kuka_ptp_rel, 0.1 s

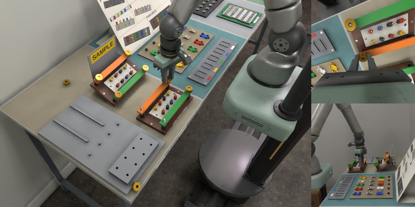R joints 2 28 43 129 -35 34 -99, 353 222 69, 0 0 -100, 24 97 0, 25. Torso joints 499. Base. Camera 18 841 755, 34 -54 -77, -84 -55 2

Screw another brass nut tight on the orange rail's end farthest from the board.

PTP_REL {A1 -3.25, A2 -0.96, A3 -3.54, A4 -0.06, A5 2.38, A6 -0.54, A7 10.91}
GRIP(16.9)
